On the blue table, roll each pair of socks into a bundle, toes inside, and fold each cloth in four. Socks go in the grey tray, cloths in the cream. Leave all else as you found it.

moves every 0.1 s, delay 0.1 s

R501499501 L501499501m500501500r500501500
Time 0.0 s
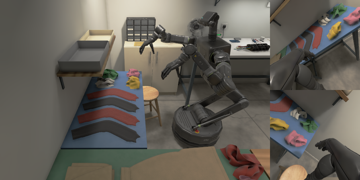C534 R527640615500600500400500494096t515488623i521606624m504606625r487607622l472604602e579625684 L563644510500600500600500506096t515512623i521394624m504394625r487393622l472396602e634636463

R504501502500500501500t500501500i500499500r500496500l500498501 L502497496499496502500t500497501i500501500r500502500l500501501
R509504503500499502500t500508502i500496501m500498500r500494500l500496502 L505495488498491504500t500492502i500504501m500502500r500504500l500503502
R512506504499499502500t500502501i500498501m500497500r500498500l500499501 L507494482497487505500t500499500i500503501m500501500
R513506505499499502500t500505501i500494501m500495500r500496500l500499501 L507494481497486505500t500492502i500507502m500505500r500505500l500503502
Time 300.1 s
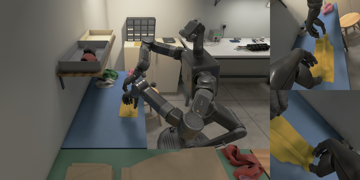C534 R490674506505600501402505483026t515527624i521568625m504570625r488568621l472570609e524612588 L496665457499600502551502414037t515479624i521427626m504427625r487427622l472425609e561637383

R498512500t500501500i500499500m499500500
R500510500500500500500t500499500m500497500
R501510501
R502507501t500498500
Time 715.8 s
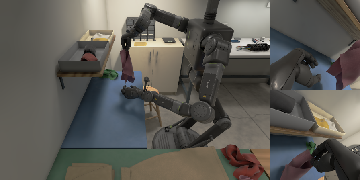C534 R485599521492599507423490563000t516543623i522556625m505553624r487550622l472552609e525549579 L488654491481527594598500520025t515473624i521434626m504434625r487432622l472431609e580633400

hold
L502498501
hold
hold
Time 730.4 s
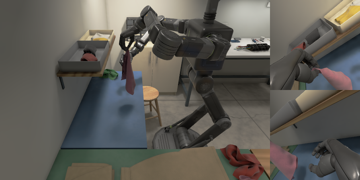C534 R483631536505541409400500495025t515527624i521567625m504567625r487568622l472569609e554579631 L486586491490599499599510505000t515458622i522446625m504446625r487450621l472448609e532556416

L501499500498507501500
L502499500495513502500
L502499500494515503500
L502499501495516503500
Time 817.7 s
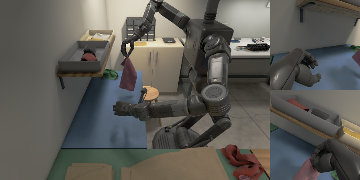C534 R486606514492595470401490494000t516544622i521557625m504555624r488552622l472554610e538538602 L482654437493568573598520491023t515472624i521435625m504434625r487434621l472432609e577597379

hold
hold
hold
hold
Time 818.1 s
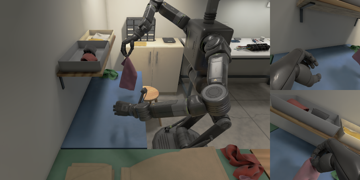C534 R486606514492595470401490494000t516544622i521557625m504555624r488552622l472554610e538538602 L482654437493568573598520491023t515472624i521435625m504434625r487434621l472432609e577597379

hold
hold
hold
hold
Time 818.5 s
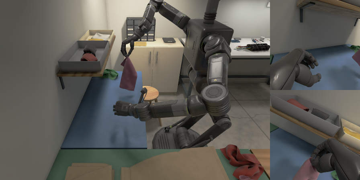C534 R486606514492595470401490494000t516544622i521557625m504555624r488552622l472554610e538538602 L482654437493568573598520491023t515472624i521435625m504434625r487434621l472432609e577597379

hold
hold
hold
hold
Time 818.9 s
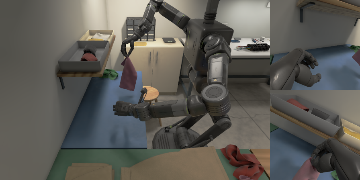C534 R486606514492595470401490494000t516544622i521557625m504555624r488552622l472554610e538538602 L482654437493568573598520491023t515472624i521435625m504434625r487434621l472432609e577597379

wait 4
R501497503500506500500 L504499512503496500500
R501494504500512500500e500491492 L506499523507493499500
R501492504500515500500e499490488 L508499527508492499500
R501493504500515500500e499491488 L508499527508491499500i500499500m500499500
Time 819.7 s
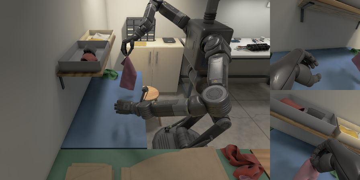C534 R486605514489595471401490506000t516544622i521557625m504555624r488552622l472554610e538536600 L483653443488563576598520499023t515472624i521435625m504434625r487434621l472432609e578599379

R501494504500514500500e499492487 L508499527508491499500
R501493505500515500500 L508499528508492499500
R501493505500515500500 L508499528508492499500
R500494504500515500500 L508499527508491499500
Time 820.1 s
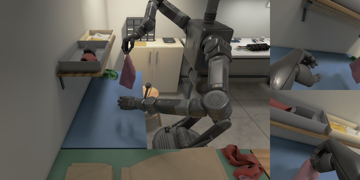C534 R486602516483595474404490528000t516544622i521557625m504555624r488552622l472554610e538533595 L486653455479554581598517514024t515472624i521434625m504434625r487434621l472432609e581605380

R500494504500515500500 L508499527508491499500
R501493504500514500500 L507499527508491499500t500501500r500499500l500499500
R501493504500514500500 L507499527508492499500
R500493504500515500500e499491483 L508499528508492499500
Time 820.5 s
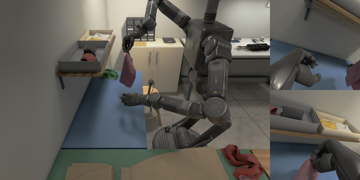C534 R486600518478595478413491548000t516544622i521557625m504555624r488552622l472554610e537530589 L488653466469545584595513528024t515472624i521434625m504434625r487433621l472432609e585617385

R500493504500515500500 L508499527508491499500e508527520
R501494504501515500500 L508499528508491499500e508528522
R501494505501514500500 L508500528507492499500e509530526
R500493505500514500500 L507499528507492499500e511530529
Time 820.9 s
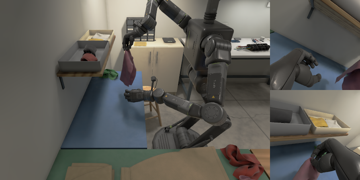C534 R485597519473595484426490566000t516544622i521557625m504555624r488552622l472554610e536528582 L491653478459535584591507542024t515473624i521434625m504434625r487433621l472431609e589629394

R500493504500515500500 L507499528508491499500e512529532
R500494504500514500500 L507499526508492499500
R500496503500508500500 L504499516505495500500
hold
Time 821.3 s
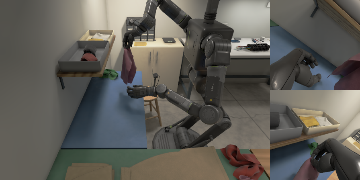C534 R485595521471595490441490580000t515544622i521557625m504555624r488552622l472554610e536526576 L494652489450527582585500552024t515473624i521434625m504434625r487433621l472431609e594641407

hold
hold
hold
L501499501
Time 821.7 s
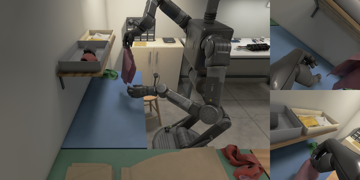C534 R485595521471595490441490580000t515544622i521557625m504555624r488552622l472554610e536526576 L494652489449526582585501553024t515473624i521434625m504434625r487433621l472431609e595643409

hold
hold
hold
hold
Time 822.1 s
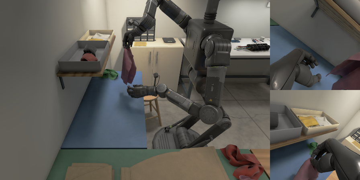C534 R485595521471595490441490580000t515544622i521557625m504555624r488552622l472554610e536526576 L494652489449526582585501553024t515473624i521434625m504434625r487433621l472431609e595643409

hold
hold
hold
hold
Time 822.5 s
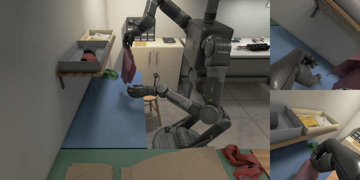C534 R485595521471595490441490580000t515544622i521557625m504555624r488552622l472554610e536526576 L494652489449526582585501553024t515473624i521434625m504434625r487433621l472431609e595643409

hold
hold
hold
hold
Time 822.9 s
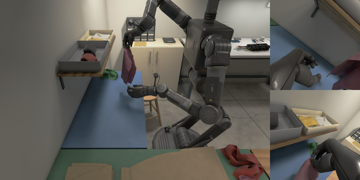C534 R485595521471595490441490580000t515544622i521557625m504555624r488552622l472554610e536526576 L494652489449526582585501553024t515473624i521434625m504434625r487433621l472431609e595643409

hold
hold
hold
hold
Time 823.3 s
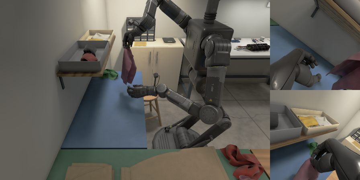C534 R485595521471595490441490580000t515544622i521557625m504555624r488552622l472554610e536526576 L494652489449526582585501553024t515473624i521434625m504434625r487433621l472431609e595643409

hold
hold
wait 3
L496500512500497500500
L491502523500494500500
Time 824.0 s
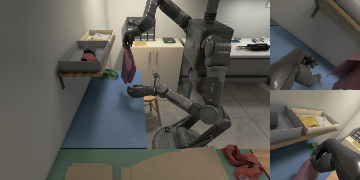C534 R485595521471595490441490580000t515544622i521557625m504555624r488552622l472554610e536526576 L494652489449526582585501553024t515473624i521434625m504434625r487433621l472431609e595643409

L489502529500493499500
L490502527499494500500e490514534
L491501521499496500500
L492502515
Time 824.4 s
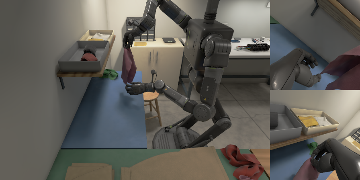C534 R485595521471595490441490580000t515544622i521557625m504555624r488552622l472554610e536526576 L489653500442527577580500560024t515473624i521434625m504434625r487433621l472431609e592650423

L492502512
L492502511
L492501511
L493501511
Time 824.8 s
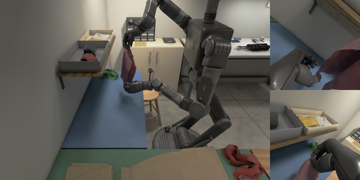C534 R485595521471595490441490580000t515544622i521557625m504555624r488552622l472554610e536526576 L486655505441527576579500561024t515473624i521434625m504434625r487433621l472431609e588652430

L496500507
R501499500
hold
Lt500498500i500502500m500502500r500502500l500502500
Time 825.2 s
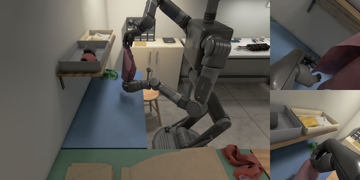C534 R485595521471595490441490580000t515544622i521557625m504555624r488552622l472554610e536526576 L483655508441527576579500561024t515473624i521434625m504434625r487433621l472431609e587652433

Lt501496499i500501500m500501500
Lt500498500i500501500m500502500
Lt500498500r500503500l500502500
Lt500495499i500503499m500502499l500502500
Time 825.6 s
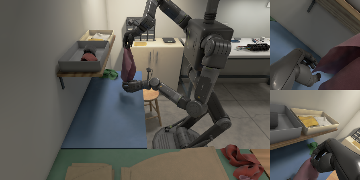C534 R485595521471595490441490580000t515544622i521557625m504555624r488552622l472554610e536526576 L483655508441527576579500561021t515471624i521435625m504435625r487434621l472433609e587652433

Lt500501500i500499500m500501500
Lt500496499i500502500m500502500
Lt500501501i500500501
Lt500499500i499500500m500500499
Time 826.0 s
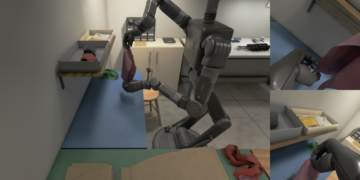C534 R485595521471595490441490580000t515544622i521557625m504555624r488552622l472554610e536526576 L483655508441527576579500561018t515469624i521435625m504437625r487437621l472435609e587652433

Lt501494498i500503499m500502499
Lt500499500i500501500m500501500r500502500l500502500
Lt500496499i500503499
Lt499502502i500502501m500501501
Lt500499500i500501500
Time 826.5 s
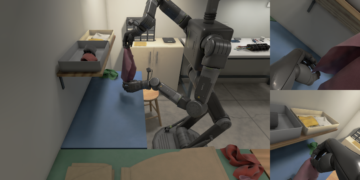C534 R485595521471595490441490580000t515544622i521557625m504555624r488552622l472554610e536526576 L483655508441527576579500561011t515465623i521438625m504438625r487439621l472436609e587652433

Lt500502501i500499501
Li500501500
Lt500500501i500502500m500502500r500502500l500502500
Lt500498499i500502499
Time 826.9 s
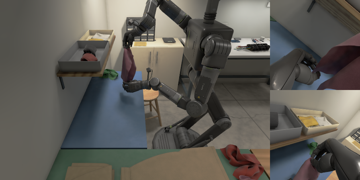C534 R485595521471595490441490580000t515544622i521557625m504555624r488552622l472554610e536526576 L483655508441527576579500561012t515466624i521438625m504439625r487439621l472437609e587652433

Lt501492498i500504499m500503499
Lt500498500i500501500m500501500
Lt500496499i500502500m500501499r500502500l500503500
Lt499502501i500501501m500502500
Lt500499500i500501500m500501500r500505500l500505500
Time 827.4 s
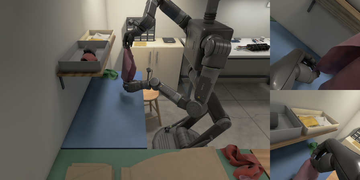C534 R485595521471595490441490580000t515544622i521557625m504555624r488552622l472554610e536526576 L483655508441527576579500561004t516461623i521442625m504442625r487442621l472440609e587652433

Lt500502501r500501500l501500500
Lt500498499i500502499r500504500l500504500
Lt500494498i500504499m500501499r500503500
Lt500497500i500503500m500504500r500505500l500505500
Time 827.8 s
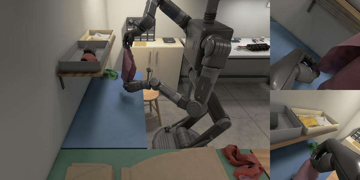C534 R485595521471595490441490580000t515544622i521557625m504555624r488552622l472554610e536526576 L483655508441527576579500561003t515461624i521444625m504443625r487445622l472443609e587652433

Li500502501r500505500l500505500
Lt500499501i500503501r500505500l500505500
Lt500497500i500505500m500504500r500504500
Lt500496500i500506499m500504500
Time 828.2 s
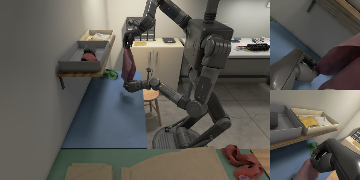C534 R485595521471595490441490580000t515544622i521557625m504555624r488552622l472554610e536526576 L483655508441527576579500561000t515460624i521446626m504447625r487451622l472450609e587652433

Lt500495500i500507498m500505500
Lt500494500i500507498m500505500
Lt501492497m500502499
Lt502485495i499510497m501504498
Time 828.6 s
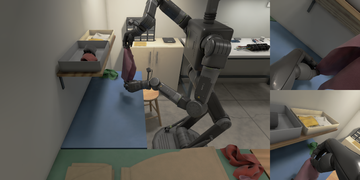C534 R485595521471595490441490580000t515544622i521557625m504555624r488552622l472554610e536526576 L483655508441527576579500561000t515461626i522448626m504450627r487453622l472451609e587652433

Lt502480493i498512496m501505497
hold
hold
hold
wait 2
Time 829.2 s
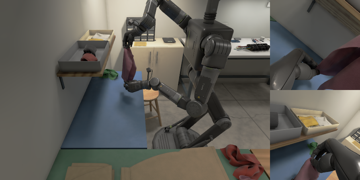C534 R485595521471595490441490580000t515544622i521557625m504555624r488552622l472554610e536526576 L483655508441527576579500561000t515459626i521448626m504450626r487453622l472451609e587652433

R501502502499496501500 L501491495497502498500
R501505503498492502500 L501482489493504497500e480486471
R500506503498490502500 L501478486491506496500
R500506503498490501500 L501479486491506495500
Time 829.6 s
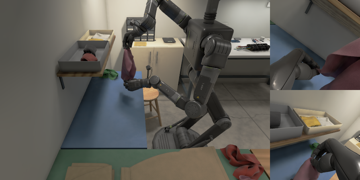C534 R485596521470594486435490576000t515544622i521557625m504555624r488552622l472554610e536527579 L483651505445534576581502558000t515459626i521448626m504450626r487453622l472451609e583649427

R501506503498490501500 L501480486491506495500
R501505503498490502500 L502479487491506496500
R501505503499490502500 L502479487491505496500
R501506503499490502500 L502479487491505496500
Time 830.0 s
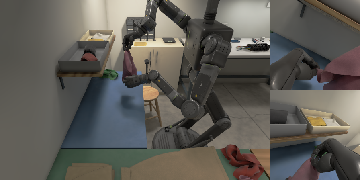C534 R485599522471594480426491567000t516544622i521557625m504555624r488552622l472554610e537529586 L484644500453546575586503551000t515459625i521448626m504450626r487453622l472451609e573640415

R501506503498490502500 L501479487491506495500
R501506504498490501500e504505517 L501479487491506495500e480472480
R501505504498490501500e504504516 L501479487491505496500e482472482
R501506503498489502500 L502478488490505496500
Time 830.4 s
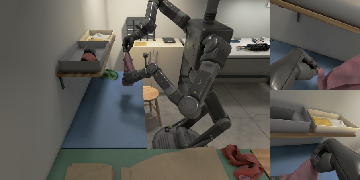C534 R485602523472592474417491555000t516544622i521557625m504555624r488552622l472554610e537531593 L485636494463559572590503544000t515459625i521448626m504450626r487453622l472451609e565630406

R500509503496490502500 L502477490489505496500
R500513504494490501500 L502475492487505497500
R500515505493489501500 L501474494486505498500
R501515505493489502500 L501474495485505498500
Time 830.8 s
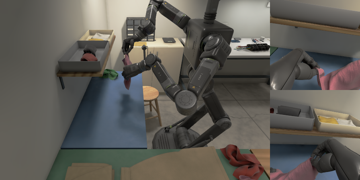C534 R484607524476590463409492540000t516544622i521557625m504555624r488552622l472554610e539536601 L485625488472574561593506536000t515458625i521447626m504450626r487453622l472451609e558619401

R501514504493490502500 L502475494485504497500
R501514503493490502500e505518519 L502474493486504497500
R501515504493490501500 L502475493486505497500
R500515504494490501500 L501475493486505498500
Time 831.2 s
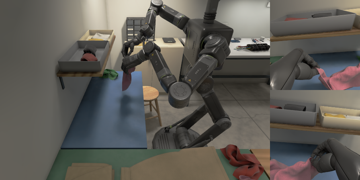C534 R484614525480585451404493526000t516544622i521557625m504555624r488552622l472554610e540545611 L486615485479586546596509528000t515458625i521447626m504450626r487453622l472451609e549609402

R500515504494490502500 L501475494486504498500e482472505
R500514503493489502500 L502475494486504497500
R500515503493489501500 L502475494485505497500
R500514503493490501500t501507498i499493498 L502476495486505498500
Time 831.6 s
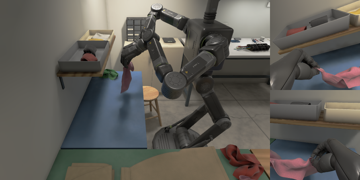C534 R484621526488579440401493511000t516544622i521557625m504555624r488552622l472554610e543554618 L486605481485595527598510519000t514458625i521447626m504450626r487453622l472451609e541597404

R501512501493493501500t501505498i499494498 L501479499488503498500
R501510498493495500500t501505499m500499500 L501482504489502499500
R501508496494496499500t500502499i500496498m501500500r500502500l500502500 L501485507490502499500e487476512
R500508496494497499500t500495501i500499500m500503501r500506500l500505500 L501485508490503499500e489471509
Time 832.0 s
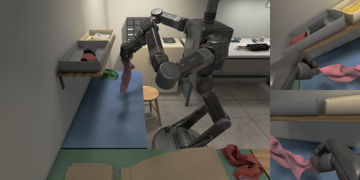C534 R484626526494573431400493501000t515544622i521557625m504555624r488552622l472554610e545563623 L487597481488599510599511513000t514458625i521447626m504450626r487453622l472451609e535588409

R501508496493497499500t500491502i500502500m500504501r500507500l500507500 L500484507490503499500e490469511
R501508497493497499500t500490502i500503501m500504501r500507500 L501484507491502499500e492469511
R501507496493496499500t500492501i500505500m500504500r500506500l500506500 L501484507491502499500e494466511
R501507497493496499500i500502500r500503500 L501486507490502499500e495468512
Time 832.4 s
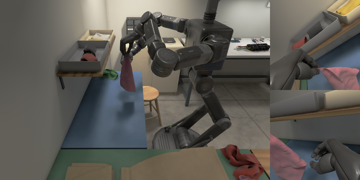C534 R484629524499565424400495497009t515535624i521559625m504559625r488559622l472561610e546571624 L487591484490599496599510508000t514458625i521447626m504450626r487453622l472451609e531575414

R502505505492498499500t500497500i500503500m500503500r500503500l500504500 L501490507492501499500e495477514
R502500513491500498500t500498500r500502500l500503500 L501493507493500500500e496481513
R503497517490500498500t500498500i500502500m500502500r500502500 L501495508493500500500e496483514
R503497516490500498500t500497500i500502500m500502500r500503500l500502500 L501496508494499500500e496484516
